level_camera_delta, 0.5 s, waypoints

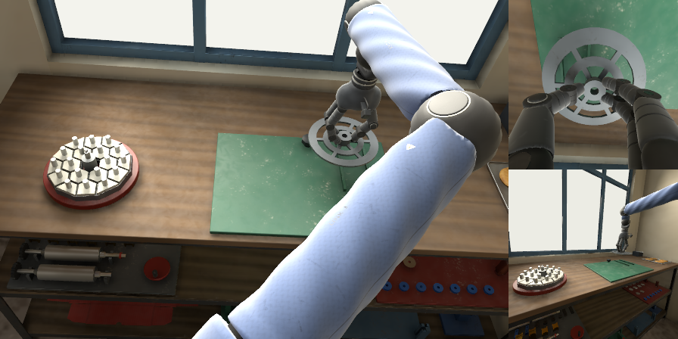R 315 834 895, -1 100 1, -100 -1 -1, 28, tips 0 -26 176, 15 24 178, -15 25 178. Base. Camera 986, 6 74 67, 100 -7 0

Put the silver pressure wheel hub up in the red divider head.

R300489482499495500485t500520493i500486495m500485494 B500500500
